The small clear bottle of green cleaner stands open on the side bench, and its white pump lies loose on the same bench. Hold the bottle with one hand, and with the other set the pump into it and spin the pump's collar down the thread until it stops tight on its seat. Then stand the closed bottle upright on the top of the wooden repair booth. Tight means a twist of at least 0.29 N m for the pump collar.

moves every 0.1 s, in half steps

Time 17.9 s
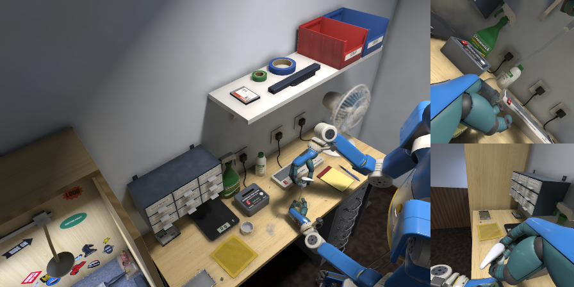C542 R567747458504583444400502496021t515529624i521566625m504565625e653757473 L572792470543503590590492458000t514459622i519465576m505467574e616763352

R500520496
R499530497
R499540497
R497548498
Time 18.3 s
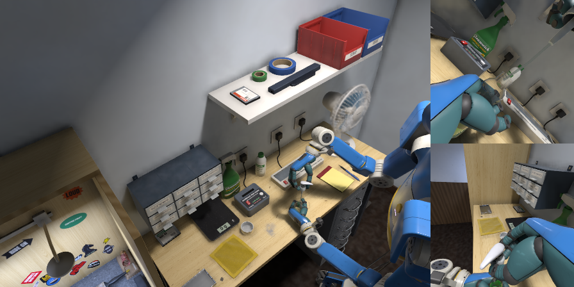C542 R567753457506583445400505496021t515529624i521566625m504565625e655758472 L572792470543503590590492458000t513458622i519465576m505467574e616763352

R496554500
R496556500
R497552498
R498546499
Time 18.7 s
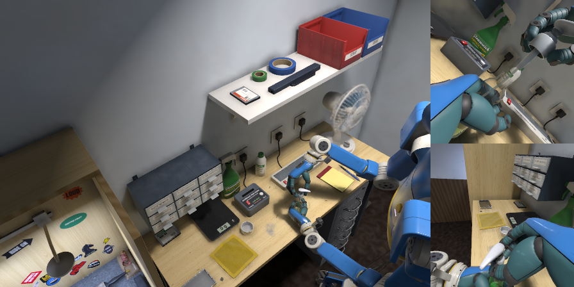C542 R566765457507583445400505496021t515529624i521566625m504565625e659759469 L572792470543503590590492458000t513458622i519465576m505467574e616763352

R500538500
R501532498
R499522497
R501514498t502521493m501494498
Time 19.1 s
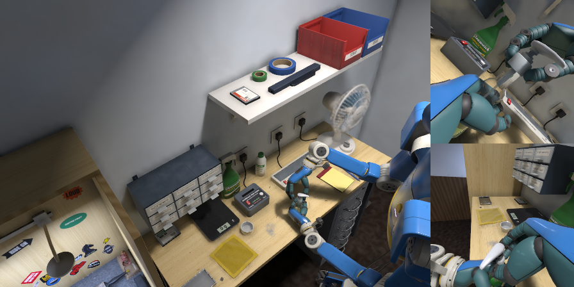C542 R566772457506583445400505496021t515529624i521566625m504565625e662760468 L572792470543503590590492458000t513458622i519465576m505467574e616763352

hold
hold
hold
R501498498501500503500
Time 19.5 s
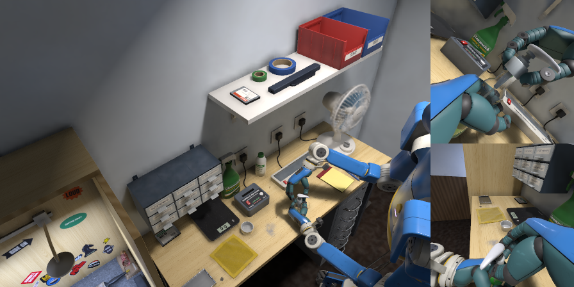C542 R566773458506583445400505496021t515529624i521565625m504565625e662760468 L572792470543503590590492458000t513458622i519465576m505467574e616763352

R504502498500500504500
R509506496499500506500
R506504497
R504502498499500502500
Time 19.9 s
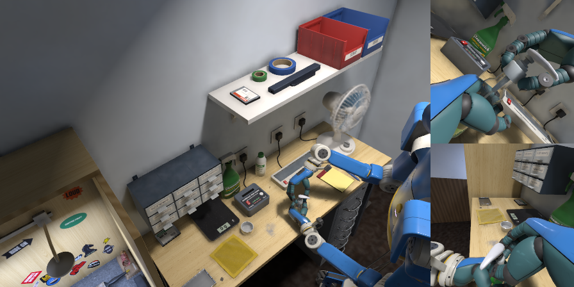C542 R567774457503583444400501496021t515529624i521565625m504565625e664760466 L572792470543503590590492458000t513458622i519465576m505467574e616763352

R501504498
R501506498
R502508497e499502490
R502508497
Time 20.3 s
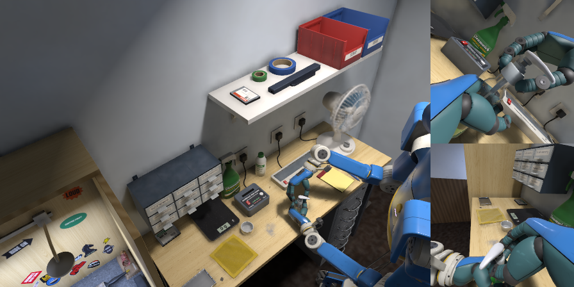C542 R567776457503583444400501496021t515529624i521565625m504565625e664760466 L572792470543503590590492458000t513458622i519465576m505467574e616763352

R501496498e500500504
hold
hold
hold
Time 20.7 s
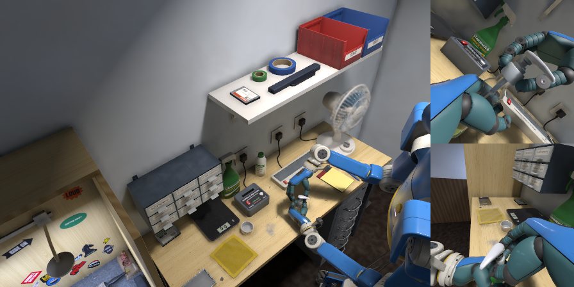C542 R566775457504583444400502496021t515529624i521565625m504565625e664760466 L572792470543503590590492458000t513458622i519465576m505467574e616763352

hold
hold
R502498497
R503500495499500502500
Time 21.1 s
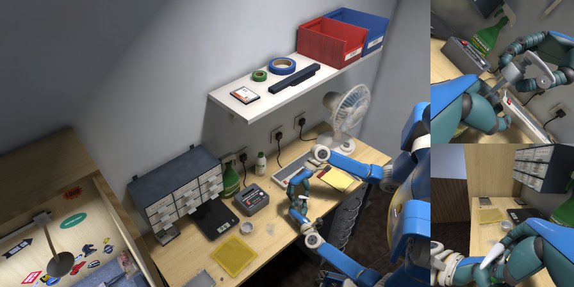C542 R567775457504583444400502496021t514529624i521565625m504565625e664760466 L572792470543503590590492458000t513458622i519465576m505467574e616763352

R504502493
hold
R503502495
R502502497
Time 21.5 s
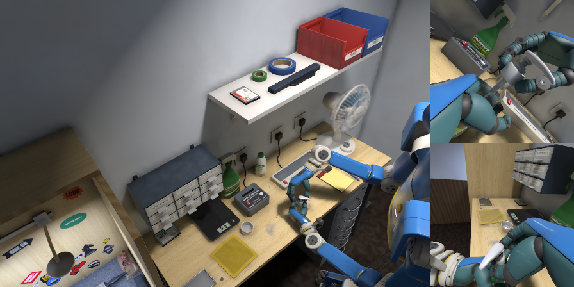C542 R567775457503583444400501496021t514529624i521565625m504565625e665760466 L573792470542503591590492458000t513458622i519465576m505467574e616763352

R501502498
R500502500
R500500500
R500500500
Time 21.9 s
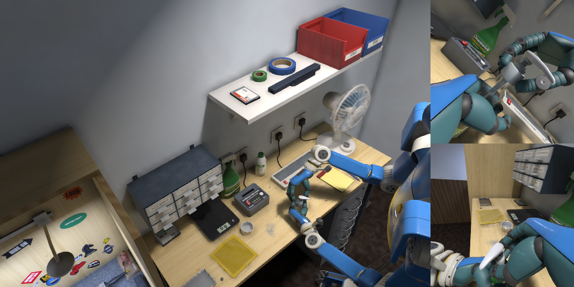C542 R567775457503583444400501496021t514529624i521565625m504565625e665760466 L572792470542503591590492458000t513458622i519465576m505467574e616763352

hold
hold
R502502497
hold
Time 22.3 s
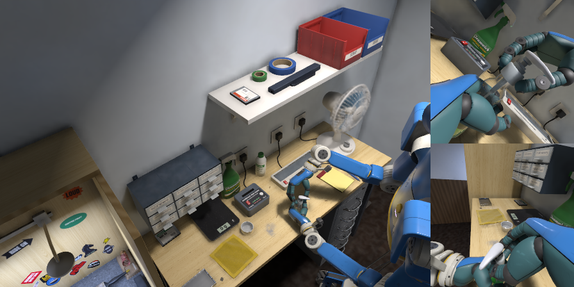C542 R567775457503583444400501496021t514529624i521565625m504565625e665760466 L572792470542503590590492458000t513458622i519465576m505467574e616763352

R502500497
hold
hold
R502502497
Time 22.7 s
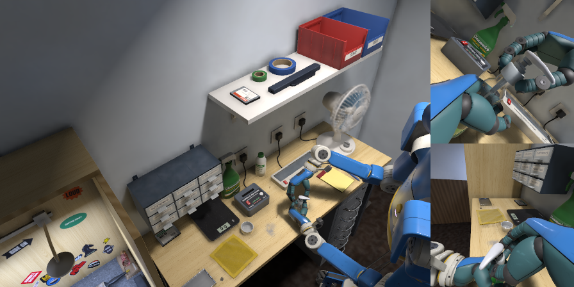C542 R567775457503583444400501496021t514529624i521565625m504565625e665760466 L572792470542503591590492458000t513458622i519465576m505467574e616763352

hold
hold
hold
hold
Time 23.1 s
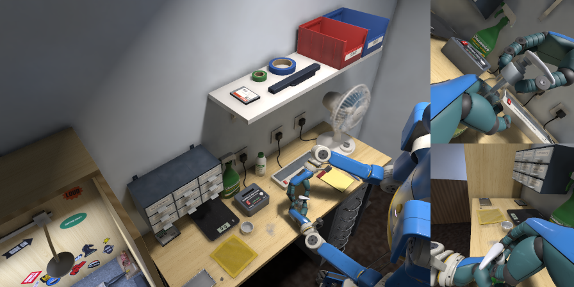C542 R567775457503583444400501496021t514529624i521565625m504565625e665760466 L572792470542503591590492458000t513458622i519465576m505467574e616763352

hold
Rt504521493m500493497
R501502498
hold
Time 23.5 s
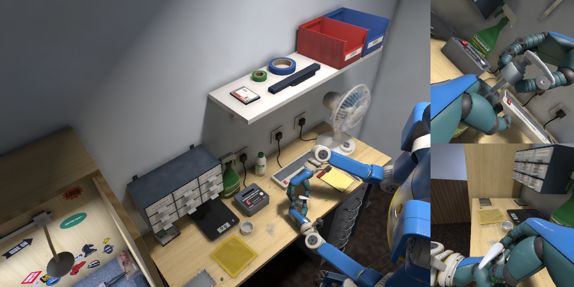C542 R567775457503583444400501496021t515529624i521565625m504565624e665760466 L572792470542503591590492458000t513458622i519465576m505467574e616763352

hold
R501502498
hold
R502500497
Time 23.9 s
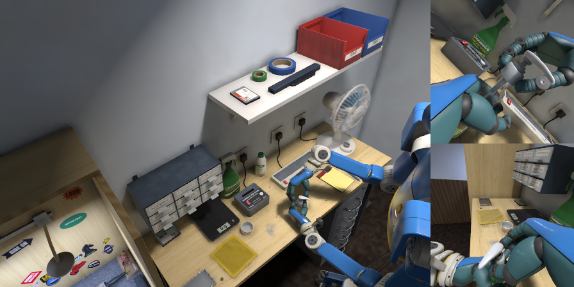C542 R567775457503583444400501496021t515529624i521565625m504565624e665760466 L572792470542503591590492458000t513458622i519465576m505467574e616763352

R502498497
R501498498
R503496499
R502496497
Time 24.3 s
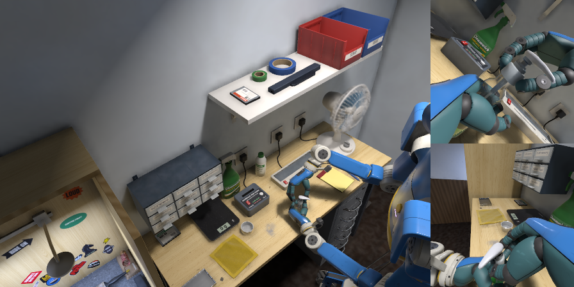C542 R567775457503583444400501496021t515529624i521565625m504565624e665760466 L572792470542503591590492458000t513458622i519465576m505467574e616763352

R502498497
R499502497
hold
R501504498t502521493m501494498
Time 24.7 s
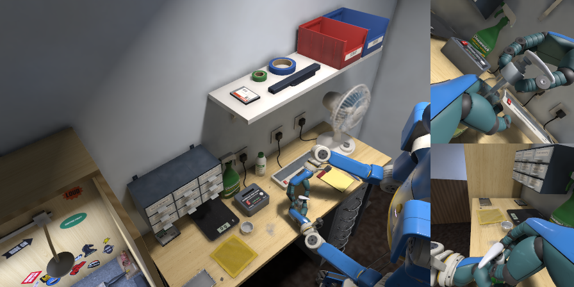C542 R567775457503583444400501496021t516529624i521565625m504565624e665760466 L572792470542503591590492458000t513458622i519465576m505467574e616763352

hold
R505500496
hold
R502500497
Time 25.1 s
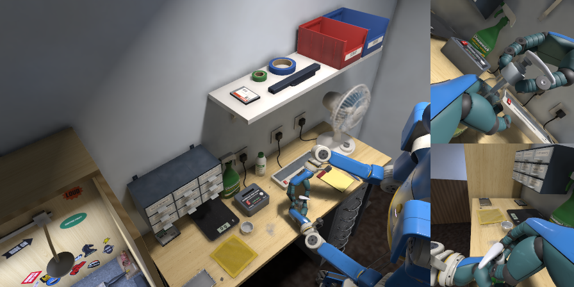C542 R567775457503583444400501496021t515529624i521565625m505565624e665760466 L573792470542503591590492458000t513458622i519465576m505467574e616763352

R498502499
hold
R501504498
hold
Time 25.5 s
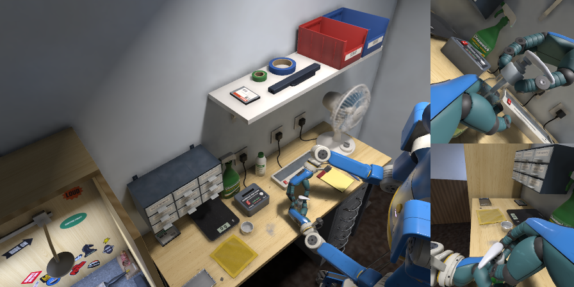C542 R567776457503583444400500496021t516529624i521565625m505565624e665760466 L572792470543503590590492458000t513458622i519465576m505467574e616763352

R503500495
hold
R499500497
hold
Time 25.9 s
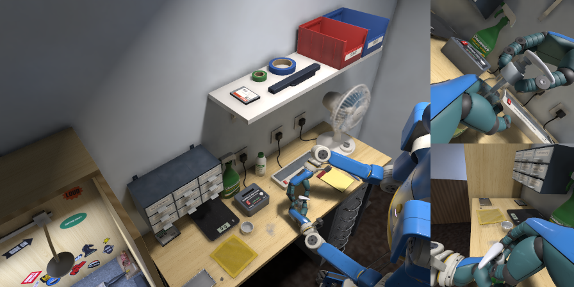C542 R566775457503583444400501496021t515529624i521565625m505565624e665760466 L572792470542503591590492458000t513458622i519465576m505467574e616763352

R501502498
hold
R502502497
R500500496
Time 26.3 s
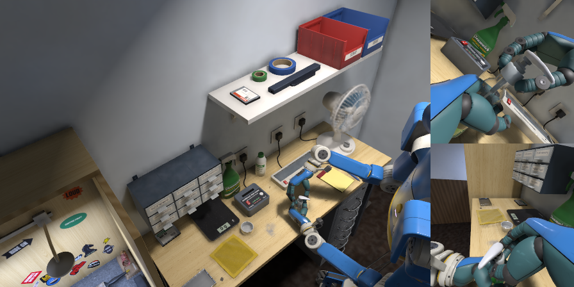C542 R567776457503583444400501496021t515529624i521565625m505565624e665760466 L572792470543503590590492458000t513458622i519465576m505467574e616763352

R499500495
R500498496
R501496498
R500498500
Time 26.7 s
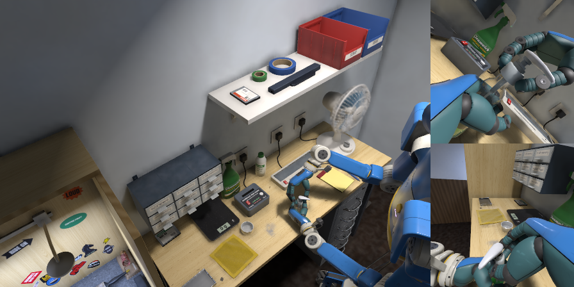C542 R566775457503583444400501496021t515529624i521565625m505565624e665760466 L572792470543503590590492458000t513458622i519465576m505467574e616763352

R500500500
R501502498
hold
R501502498
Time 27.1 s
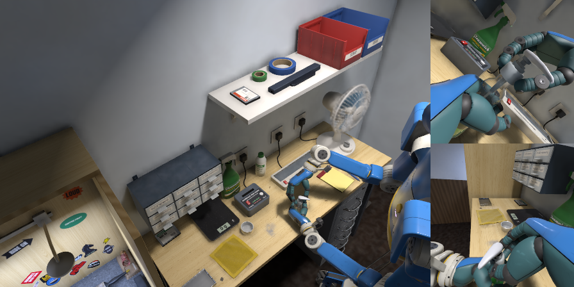C542 R566776457503583444400501496021t515529624i521565625m505565624e665760466 L572792470543503590590492458000t513458622i519465576m505467574e616763352

R501502498
R503500499
R503498499
hold
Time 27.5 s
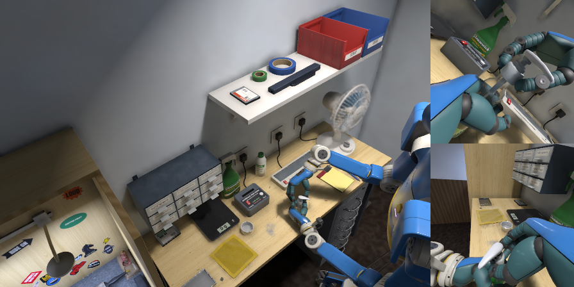C542 R566775457503583444400501496021t516529624i521565625m505565624e665760466 L572792470543503590590492458000t513458622i519465576m505467574e616763352

R501502498
hold
R501504498
hold
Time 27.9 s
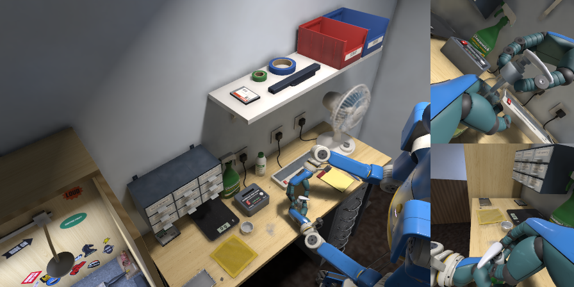C542 R566776457503583444400501496021t516529624i522565625m505565624e665760466 L572792470543503590590492458000t513458622i519465576m505467574e616763352

R504502498t501521493i499484495m500495499
hold
hold
R501502498
